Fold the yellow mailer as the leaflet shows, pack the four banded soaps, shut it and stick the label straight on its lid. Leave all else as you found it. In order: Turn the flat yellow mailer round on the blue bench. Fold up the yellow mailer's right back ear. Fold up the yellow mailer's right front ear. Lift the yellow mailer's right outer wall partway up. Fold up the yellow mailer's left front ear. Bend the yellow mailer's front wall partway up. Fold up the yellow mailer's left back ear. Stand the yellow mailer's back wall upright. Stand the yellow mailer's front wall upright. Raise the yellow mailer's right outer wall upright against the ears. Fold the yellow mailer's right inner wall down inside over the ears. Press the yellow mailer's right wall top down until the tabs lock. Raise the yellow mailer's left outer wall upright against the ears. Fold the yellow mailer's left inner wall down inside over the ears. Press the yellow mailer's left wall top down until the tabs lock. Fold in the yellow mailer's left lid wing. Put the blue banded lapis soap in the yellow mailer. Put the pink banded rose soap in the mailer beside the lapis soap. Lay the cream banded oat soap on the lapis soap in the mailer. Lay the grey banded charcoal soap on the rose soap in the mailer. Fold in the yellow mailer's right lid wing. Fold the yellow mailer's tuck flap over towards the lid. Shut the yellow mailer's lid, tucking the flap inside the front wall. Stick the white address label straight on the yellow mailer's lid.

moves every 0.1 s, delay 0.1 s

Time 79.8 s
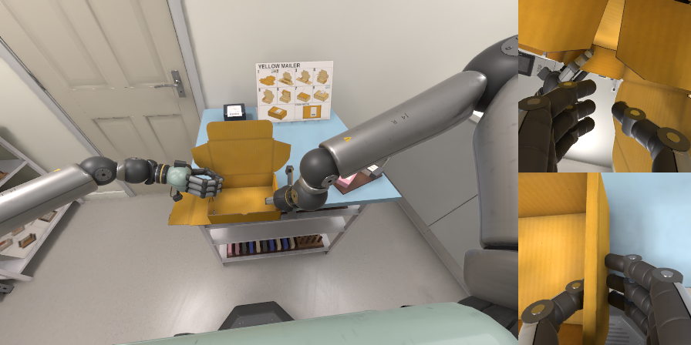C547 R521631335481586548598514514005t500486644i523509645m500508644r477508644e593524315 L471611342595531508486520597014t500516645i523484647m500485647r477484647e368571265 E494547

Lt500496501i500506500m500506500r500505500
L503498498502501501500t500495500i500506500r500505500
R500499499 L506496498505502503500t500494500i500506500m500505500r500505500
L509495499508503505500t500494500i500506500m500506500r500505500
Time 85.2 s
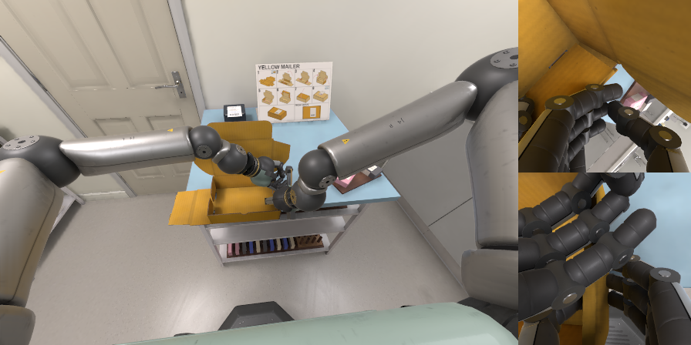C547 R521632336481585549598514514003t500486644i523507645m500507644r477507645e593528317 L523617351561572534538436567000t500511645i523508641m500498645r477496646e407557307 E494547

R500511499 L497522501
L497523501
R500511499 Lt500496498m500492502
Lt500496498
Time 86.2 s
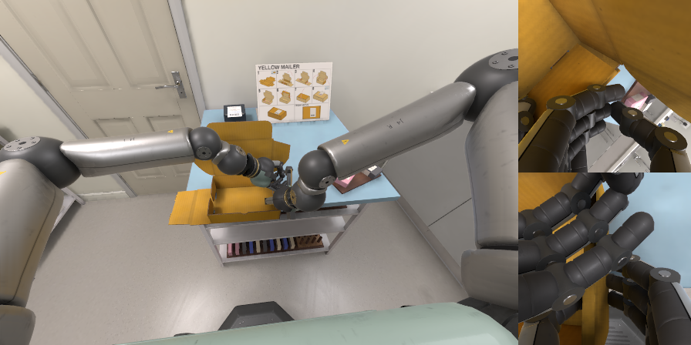C547 R521632337481585550598514514003t500486644i523507645m500507644r477507644e594529318 L523618351561572534538436567000t500514644i523510640m500501643r477496646e407558308 E494547

L497524502
L496524502
hold
L497524502
hold
R500513499
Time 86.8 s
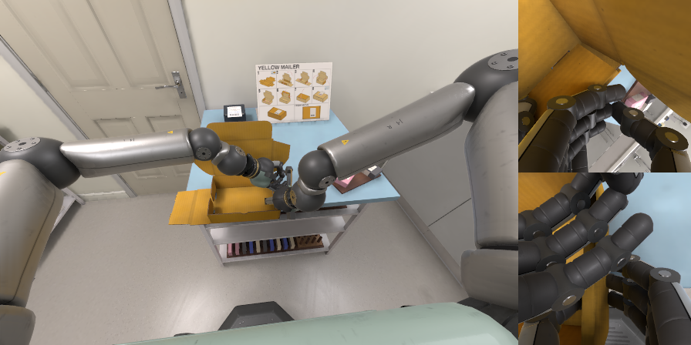C547 R520632337481585550598514514003t500486644i523507644m500507644r477507644e594529318 L523618351561571534537436567000t500515644i523511640m500502643r477496646e406558308 E494547

hold
hold
R500510499 L497511503
R500506499 L498499503
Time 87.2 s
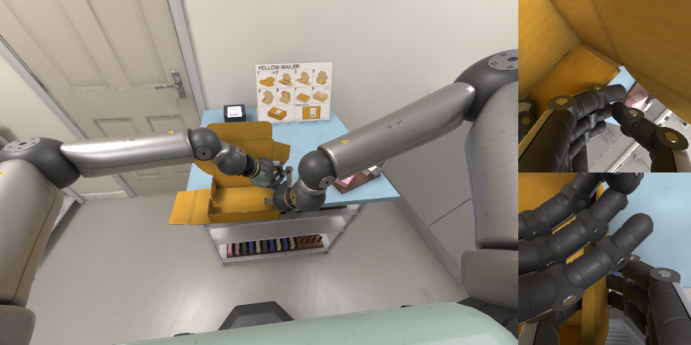C547 R520632337481585550598514514003t500486644i523507644m500507644r477507644e594529318 L523618351561572534538436567000t500515644i523510640m500502643r477496646e407558308 E494547

R500504499 L499487503t500496499
R500502498t500522489i500491497m500491497r500491497 L496478501i500491504
R499502498500501499500t500508497i500497499m500497499r500497499 L482473497501501499500t500507502i500486503m500488502r500491502
R499501498500501498500t500499500i500499500m500500499r500500499 L465477494t500526503i500477502m500473502r500479502
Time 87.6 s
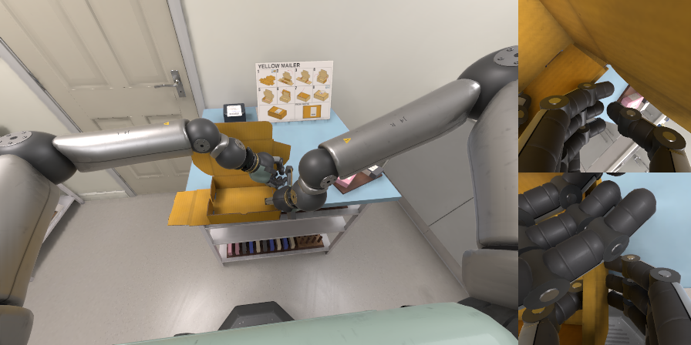C547 R521631335482585549598513514003t500486644i523507645m500507645r477507645e592527316 L521611350561572533538437567003t500511643i523498646m500490647r477496646e404553304 E494547

R498501498500502496500i500501500m500501500r500501500 L455481494t500537501i500465501m500466500r500467501
R497500498500503494500 L453486492499500499500t500532500i500472500m500474499
R497499498501503493500t500500499i500501499m500501500r500501500 L453493488498500498500t500520499i500478499m500483498r500478499e463498469
R498497498500503493500t500498500i500503500m500503500r500503500 L454498484497500498500t500509499i500486499r500487499
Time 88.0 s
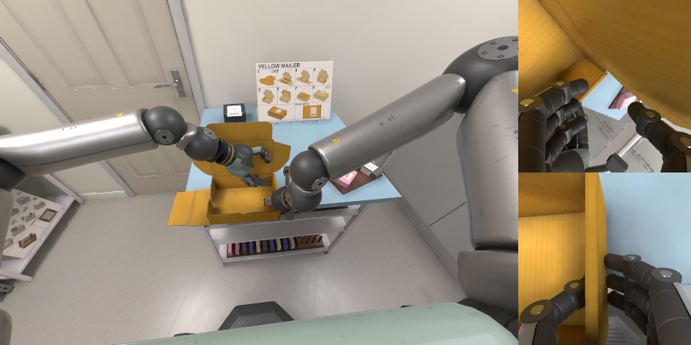C547 R520631334489586549599507510007t500483645i523509645m500509645r477509645e582524318 L502604347561572533538437568065t500542645i523467648m500459647r477466647e387551292 E494547

R499488499496503494500t500493500i500510501m500510501r500509501 L455503480495500498500
R500477499491502496500t500488499i500516501m500514501r500513501 L457506479495501498500t500501500m500499500
R501469500486501497500t500486500i500516501m500516502r500516502 L456508478495500498500
R501467500484501498500t500487500i500515501m500515501r500515501 L457508478494500498500t500499500m500501500
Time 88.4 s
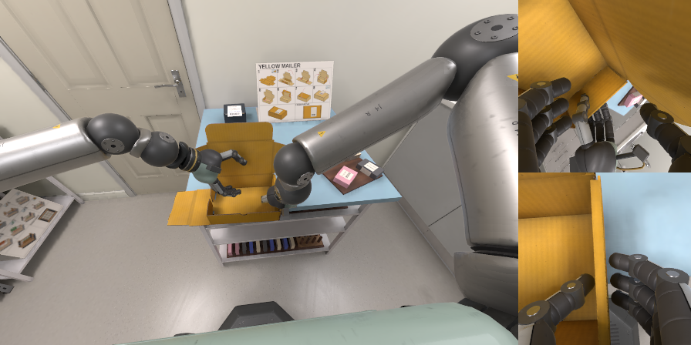C547 R520626334497590544600500507020t500478645i523516646m500516645r477516645e581519316 L485605340564572528536440571076t500548645i523456647m500454647r477457647e375552279 E494547

R497472500486504500500t500488501i500512501m500513501r500514501 L457508478494500498500
R492483500489509501500t500493500 L457508479494500498500
R489491501491513501500i500505500 L456509478494500498500t500499500m500501500
R488497501493515501500t500499500 L457509478494499497500t500499500
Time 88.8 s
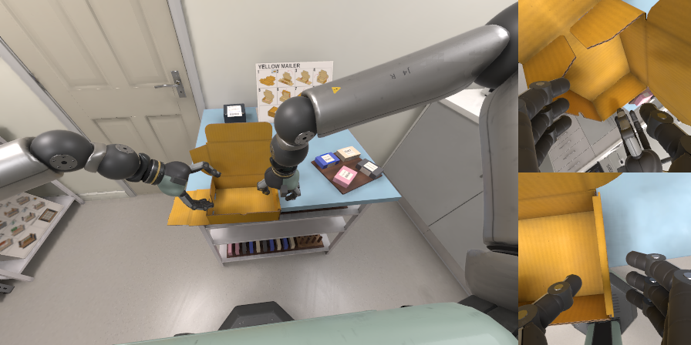C547 R518614334500597523600501498050t500465645i523533647m500533647r477533647e583514313 L462609330567571522533446577075t500547645i523456647m500455647r477456647e362555255 E494547

R487499501494516502500 L458512477492497497500m500501500
R487500500495516502500m500501500 L461515478490496497500
R488500500495517502500e484504505 L462519477488494496500
R488500501495517501500e484503504 L462522476487492496500
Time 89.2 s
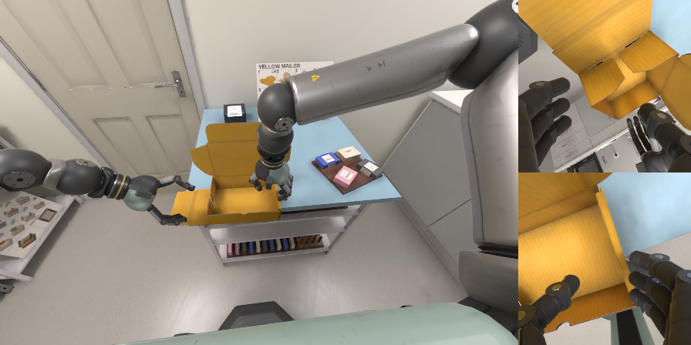C547 R512614335502599513596502473052t500464645i523534646m500534647r477534647e578515315 L444615320570570516526455585074t500547645i523456647m500455647r477456647e359556238 E494547

R487499501495517501500e485503504 L463523475486491496500
R487499501495517502500e486500502 L463523476486491496500
R489500502496516502500e487497500 L465525477487492496500
R492501503496516502500e489500501 L469526479488493496500
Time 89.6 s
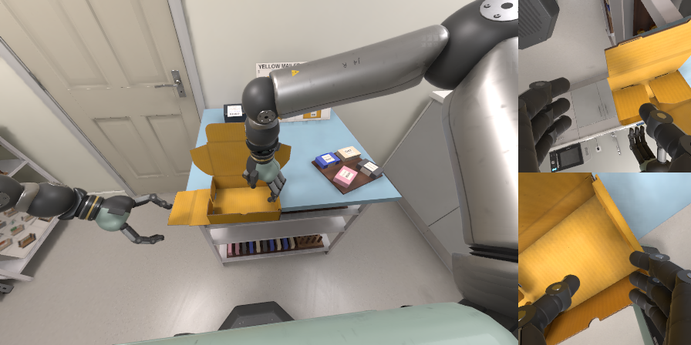C547 R506613336502600505586501449052t500464645i523534646m500534647r477534647e572515316 L427625310572568512511472595074t500547645i523456647m500455647r477456647e358556227 E494547

R493501504497517501500 L481524486492495498500
R494502506498518501500 L491522493496497500500
R497503507499518501500 L498522497
R499502506500517500500 L500523499
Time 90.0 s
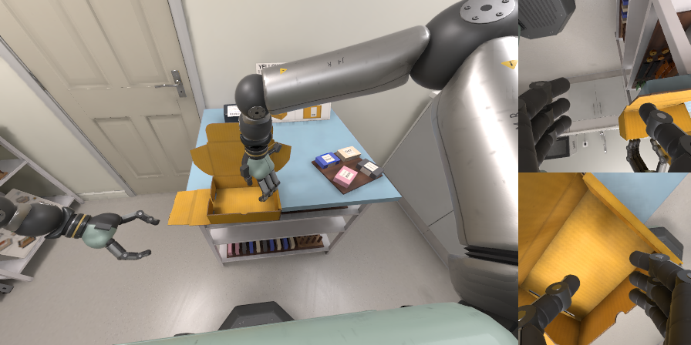C547 R503614338501600500570499429052t500464645i523534646m500534647r477534647e569517318 L420635305574567510504482598074t500547645i523456647m500455647r477456647e359557226 E494547

R500501504501511500500 L501523499500500500500
R500501501500504500500 L501521499
R501500500 L501513499
hold
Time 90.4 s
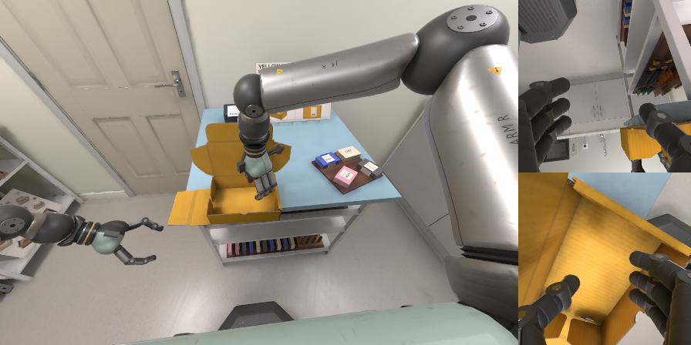C547 R502615340501600499559499420052t500464645i523534646m500534647r477534647e568519318 L420645305574566509504482598074t500547645i523456647m500455647r477456647e359559229 E494547

hold
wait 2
L501499499
R502499498
R503499498
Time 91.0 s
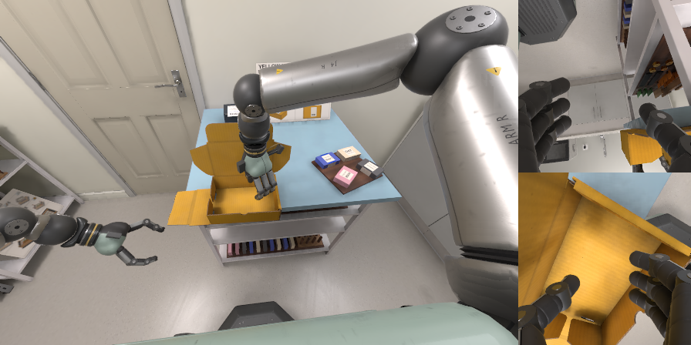C547 R502615340501600499560499420052t500464645i523534646m500534647r477534647e569518318 L420645305574567509504482598074t500547645i523456647m500455647r477456647e359559229 E494547

hold
hold
hold
R500518499501501501500 L510500501
R500535499501502501500 L519500503
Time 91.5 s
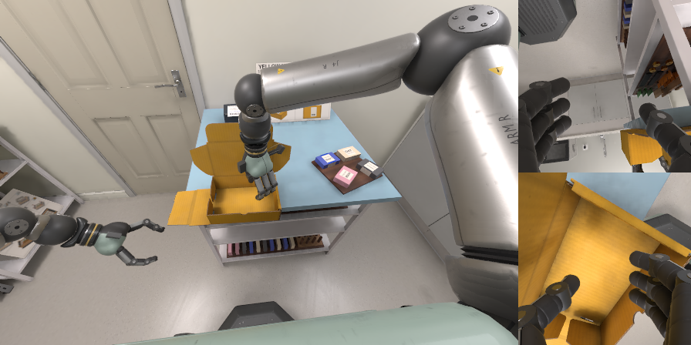C547 R503615340501600500559499420052t500464645i523534646m500534647r477534647e569520319 L420645305574567510504482598074t500547645i523456647m500455647r477456647e359559230 E494547

R500540499500501501500 L522500504
R500535499 L521498503500501500500
R501526499 L516490502501502501500
R501517499 L510481501503503501500t500498500i500502500m500502500r500502500
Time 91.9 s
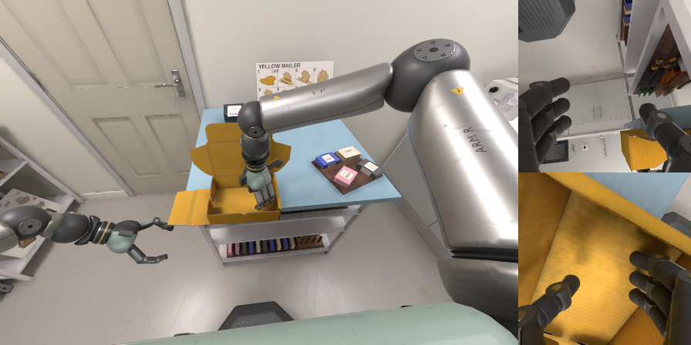C547 R502632339500600500558500419052t500464645i523534646m500534647r477534647e567530322 L429645306574567508505482598074t500547645i523456647m500455647r477456647e359560232 E494547

R501511498 L505476502506505501500t500495500i500505500m500505500r500505500
R502510498 L502476504509507501500
R501511498 L502479508511509502500t500495500i500505500m500505500r500505500
Rr500501501 L503482510513511503500t500499500i500501500m500501500r500501500
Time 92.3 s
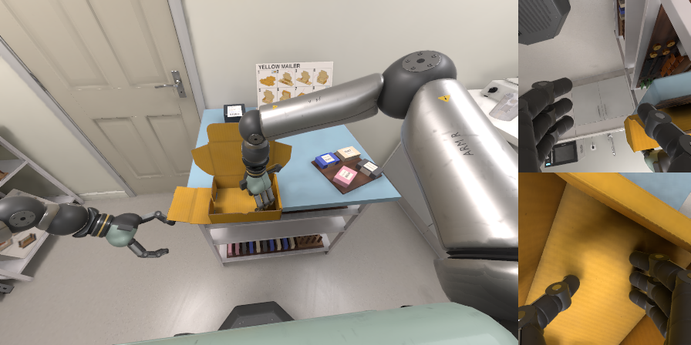C547 R502634340500600500558500419052t500464645i523534646m500534646r477534646e567531323 L430637308573567509512474596067t500544645i523459647m500459647r477460647e358559232 E494547

L503484511514511503500t500492500i500505500m500505500r500505500
L503485511514511503500t500484498i500509499m500509499r500509499
Ri500500501m500500501 L505487511514511503500t500474494i500514498m500514498r500514498
Rt500499501 L506489511514511504500t500469489i500519496m500519496r500519496
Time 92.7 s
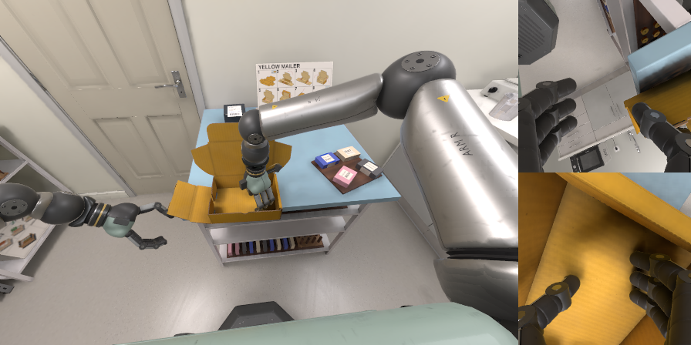C547 R502634341500600500558500419052t500464644i523534646m500534646r477534646e567531323 L431629313572568512530454583050t500533644i523466646m500466646r477466646e358558234 E494547

L506489512514510504500t500474490i500518496m500518496r500518496e500497506
L506489512514510504500t500513505i500497502m500497502r500496502e500495507
Ri500500501m500500501 L507489512514510504500t500525509
L507490512514510503500t500532510i500489503
